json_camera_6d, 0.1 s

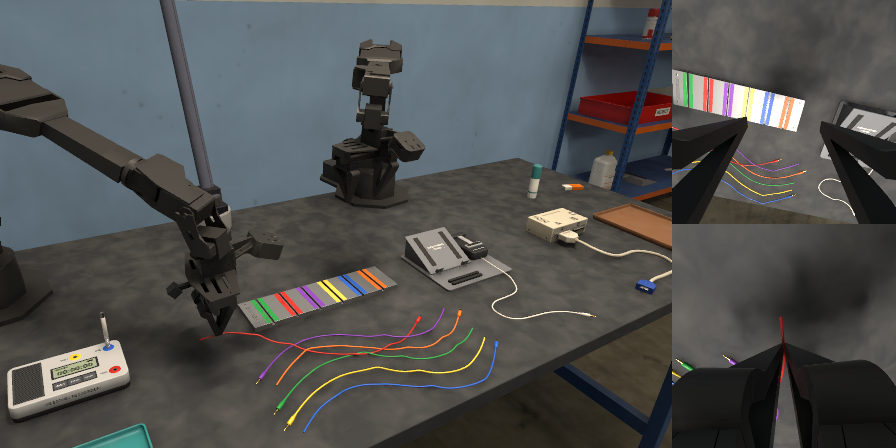R -179 160 789, 5 89 46, -47 -38 80, 2. L 52 -56 972, -8 90 43, 76 -22 61, 66. Camera 539, 3 -91 -42
{"right": {"position": [-0.179, 0.160, 0.789], "rotation": [-0.884, 0.255, -0.393, -0.465, -0.384, 0.797], "gripper": 0.002}, "left": {"position": [0.052, -0.056, 0.972], "rotation": [-0.643, -0.378, 0.666, 0.761, -0.220, 0.610], "gripper": 0.066}}

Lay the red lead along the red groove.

{"right": {"position": [-0.184, 0.148, 0.804], "rotation": [-0.938, 0.200, -0.284, -0.343, -0.400, 0.850], "gripper": 0.000}, "left": {"position": [0.052, -0.056, 0.972], "rotation": [-0.643, -0.377, 0.667, 0.761, -0.220, 0.610], "gripper": 0.066}}
